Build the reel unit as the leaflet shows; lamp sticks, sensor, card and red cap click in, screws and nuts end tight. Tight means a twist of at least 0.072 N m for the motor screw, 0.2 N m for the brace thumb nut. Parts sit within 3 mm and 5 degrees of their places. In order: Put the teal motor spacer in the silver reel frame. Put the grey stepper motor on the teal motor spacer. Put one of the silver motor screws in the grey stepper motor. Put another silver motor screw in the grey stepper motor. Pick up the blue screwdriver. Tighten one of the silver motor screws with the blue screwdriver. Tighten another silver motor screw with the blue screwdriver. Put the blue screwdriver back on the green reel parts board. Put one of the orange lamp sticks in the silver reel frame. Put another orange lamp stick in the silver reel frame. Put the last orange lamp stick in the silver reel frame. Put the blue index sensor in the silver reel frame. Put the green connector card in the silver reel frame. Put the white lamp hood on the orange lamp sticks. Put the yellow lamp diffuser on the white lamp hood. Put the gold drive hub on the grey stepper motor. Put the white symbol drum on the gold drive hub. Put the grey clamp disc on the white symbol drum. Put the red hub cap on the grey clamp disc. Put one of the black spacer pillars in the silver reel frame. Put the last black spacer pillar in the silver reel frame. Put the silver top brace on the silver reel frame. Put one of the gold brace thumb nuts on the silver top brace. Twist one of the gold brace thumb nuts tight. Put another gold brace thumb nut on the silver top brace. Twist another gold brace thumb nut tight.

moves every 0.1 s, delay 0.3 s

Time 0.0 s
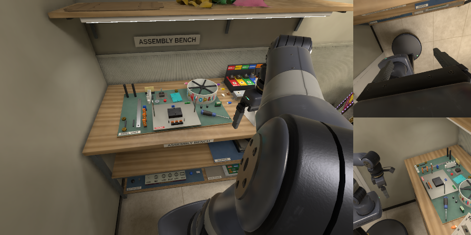C544 R566590336500600500597500524110e528528261

hold
B503502499
B513506497
B525513494
B537519491
B545523488
B551525487
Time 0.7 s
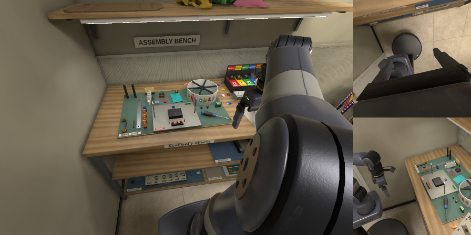C544 R566589336500600500597500524110e529528261

B554527486
B554527486
B552526486
B545522488
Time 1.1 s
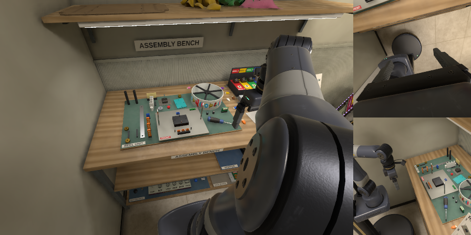C544 R566590336500600500597500524110e531528259

B536518491
B526513494
B514507496
hold
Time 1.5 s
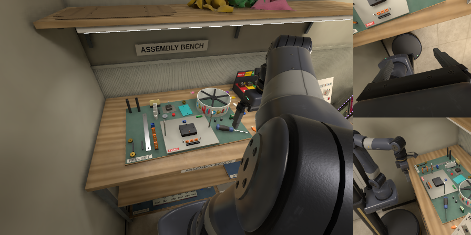C544 R567590336500600500597500524110e529528261

hold
hold
hold
R499499501500500500478
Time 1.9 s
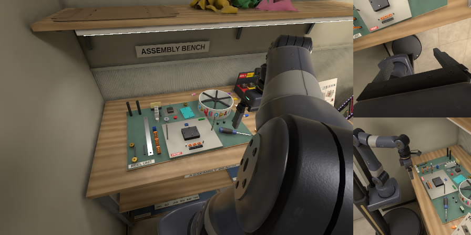C544 R567590336500600500597500524110e529528261

R498495506
R495492513
R489499525501499501500
R483509537502498501500
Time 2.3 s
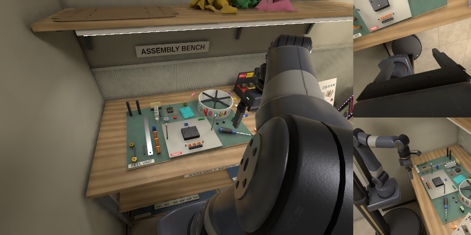C544 R566589336500600500597500524105e528528261

R480516546502498501500
R478517550503498501500
R477518552503498501500
R476518552503498501500
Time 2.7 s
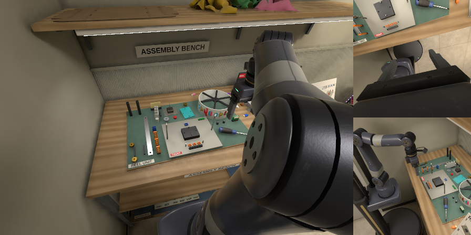C544 R561590349499600501597500526088e532528267

R476519553503498501500
R477518552503498501500
R477518552503498501500
R477518551504498501500
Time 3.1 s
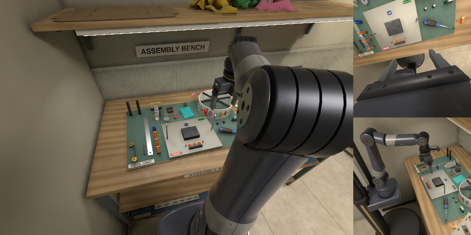C544 R551598371498600505596500529088e536529284

R476518552504498501500
R477517552503498501500
R477518553503498501500
R477518552503498501500
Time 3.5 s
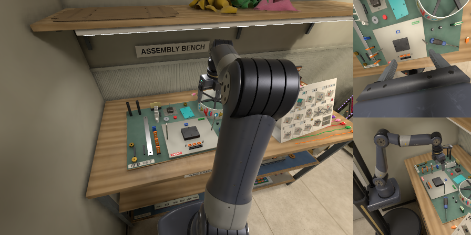C544 R542605391497600508595500531088e536534303

R478517550503498501500
R478517550504498501500
R480516546503498501500
R483514539503498501500
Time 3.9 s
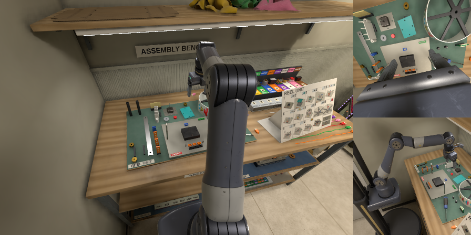C544 R530614416496599511594500535088e533545323

R490515525
R496515512
R499509503
R500503500
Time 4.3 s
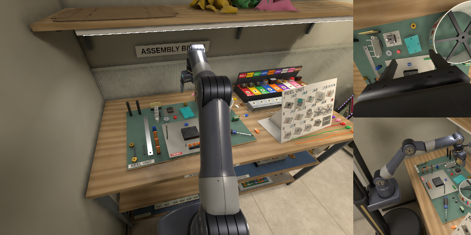C544 R522621434494599515593500537088e530561340

hold
hold
hold
hold
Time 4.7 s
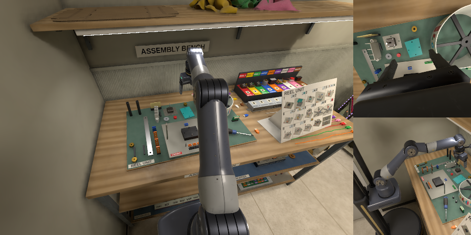C544 R522625436494599515593500537088e529565343

R501499498
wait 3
R501507498
R501518498
R501535498
R501547498499500500500
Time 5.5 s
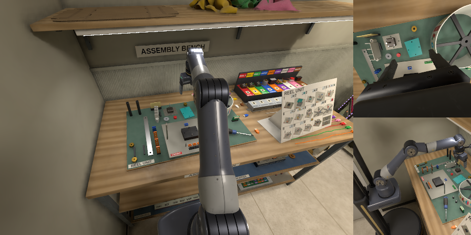C544 R522625436494599515593500537088e529564343

R501552498
R501548497
R501538497500500499500
R500525498
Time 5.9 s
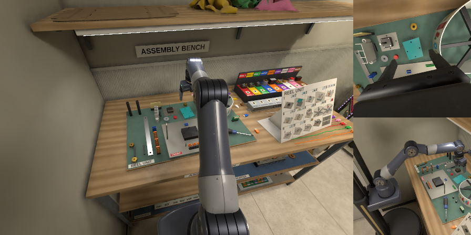C544 R522639436494599515593500537088e529566344

R500513499500500500500
hold
hold
hold
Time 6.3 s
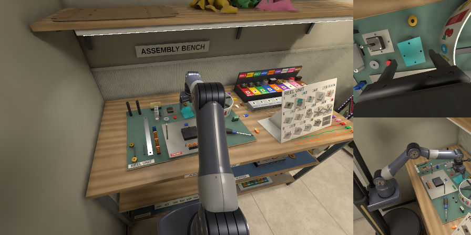C544 R522656435495599514593500537088e529571347

hold
R500506498
R501514497
R500519498
R500518500
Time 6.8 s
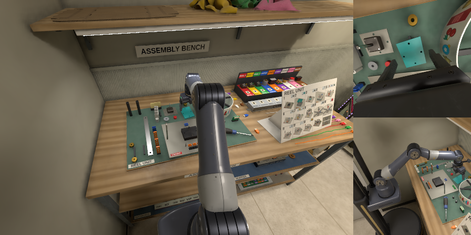C544 R522657435494599514593500537088e529571347

R499514501
R500509500
hold
R500501499
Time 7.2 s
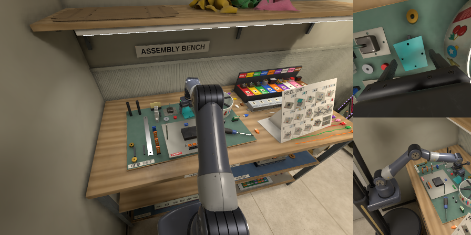C544 R522664435495599514593500537088e529574349

hold
R500499499500500500475
hold
hold
hold
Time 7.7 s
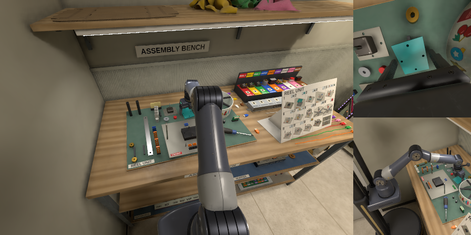C544 R522667435494599514593500537088e528575349

hold
hold
hold
hold
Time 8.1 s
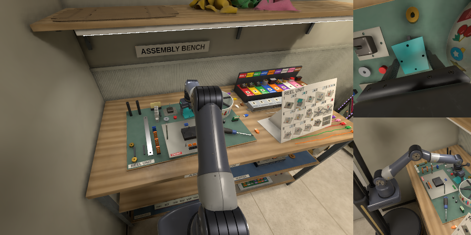C544 R522667435495599514593500537073e528575349

R501488500
R501478498500498500500
R501475491500493499500
R501480482499486498500
R501485475499480496500
R501490469498475496500
R502493464498470496500
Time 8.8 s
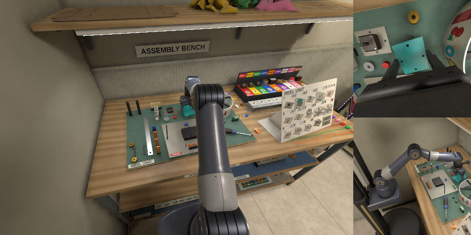C544 R522660434494599514591499541073e529571347

R503492460498467496500
R502491458498465495500
R502491457497464496500
R502492457497464497500
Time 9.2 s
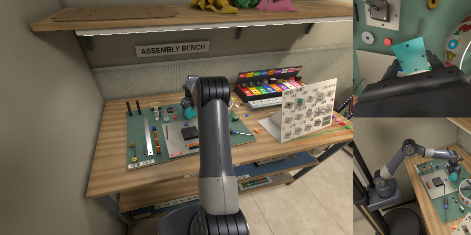C544 R522655421496599510570496571073e529560339

R503492459497466497500
R502492463497470497500
R502494469498474498500
R502497475498478499500
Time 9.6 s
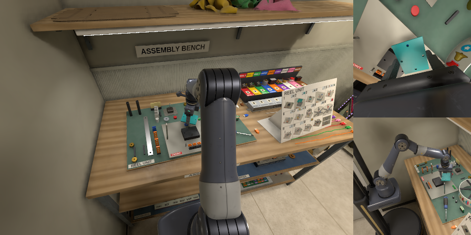C544 R523652403498600505524496597073e529549329

R501501480498483500500
R501509488499490500500
R501515495
R500511499
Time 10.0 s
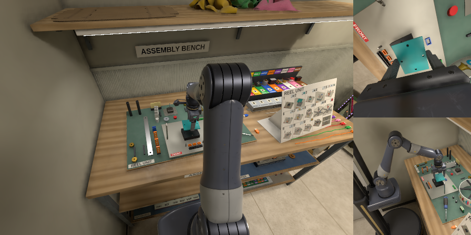C544 R524650390500600501484499599073e529543320

R500504500
hold
hold
hold
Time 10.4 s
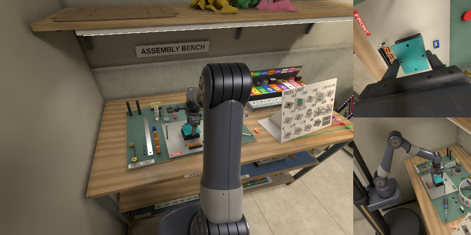C544 R524655387500600500475500597073e529543321

hold
R500500499
R500501499499500500500
R500503499
R500503499
R500504499
R500504499
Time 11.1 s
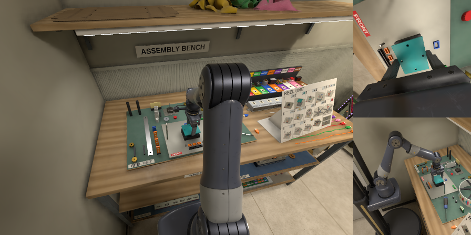C544 R524655387500600500475500597073e529544321

R500504499
R500504499
R501504499
R501504499
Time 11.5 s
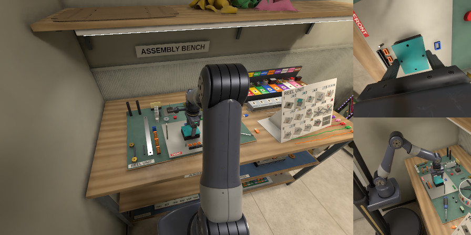C544 R524657387500600499475501597073e529545322

R501504499
R500504499
R500503500
hold
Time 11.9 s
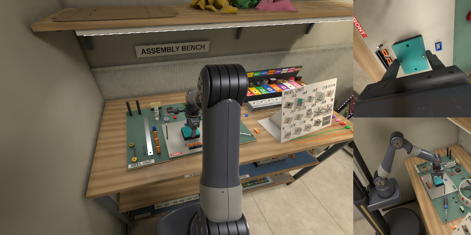C544 R524659387500600499475501597073e529545323

R500499499
hold
hold
hold
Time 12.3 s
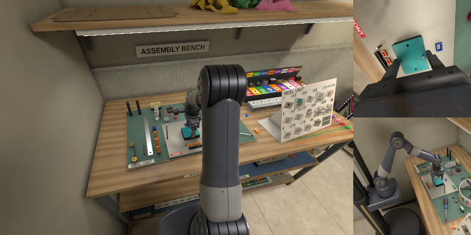C544 R524660387500600500475500597073e528546324

hold
hold
R501500499500500500510
hold
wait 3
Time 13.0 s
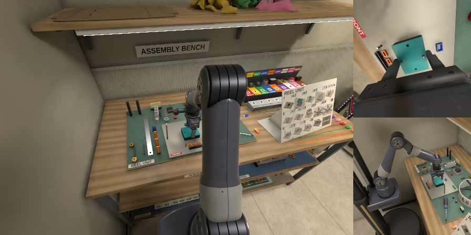C544 R524660387500600499475501597075e528546324

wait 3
R500499500
hold
hold
R500498500
R500488500
R500478501500501500500
R496475507501507500500
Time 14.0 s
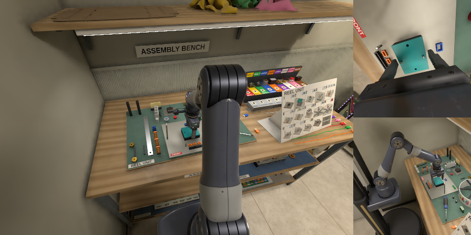C544 R524660387500600499475501597083e528546324

R490478516502515500475
R484485525502522501500
R481493532503527502500
R478496539503532502500
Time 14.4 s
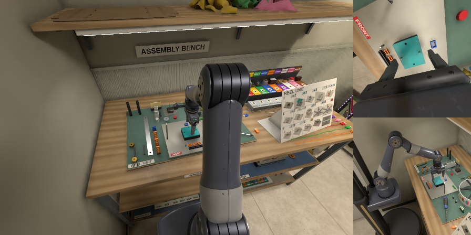C544 R522651389500600500483500598083e528544321

R475495543503535503500
R474494544504537504500
R474494543504538504500
R475495543504537504500
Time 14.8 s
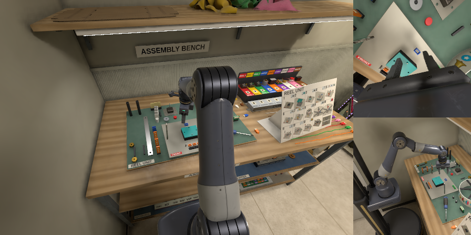C544 R513648404498600504525496597058e525548327

R475495542503536505500
R478495537503532505500
R481495533503528505500
R485496526503522504500
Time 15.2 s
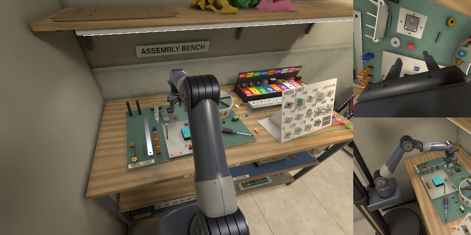C544 R502646423497599511572495569058e520559337

R488499520502518504500
R492505514501512503500
R496510508501507502500
R498507503
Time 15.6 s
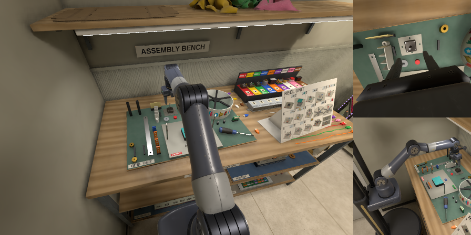C544 R495644436496599515592498539058e515572345

hold
hold
R501499499
R501501500
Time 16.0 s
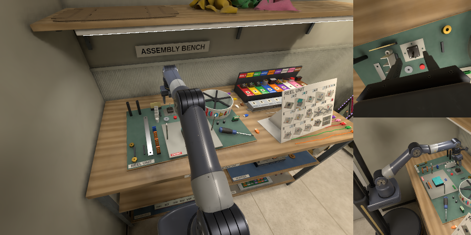C544 R492648440495598517596500527058e514578349

R502509500
R502518500
R502524499
R501526499
R501525499
